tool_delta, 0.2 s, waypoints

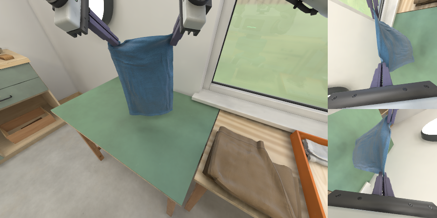R 36 94 480, -22 70 68, -2 -70 71, 3. L -178 93 476, 29 67 68, 1 71 -71, 3. Base. Head 0 41. Camera 529, 0 66 75, 100 0 0

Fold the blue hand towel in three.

R475508517500499501497 L512492528500503500497 B500500500
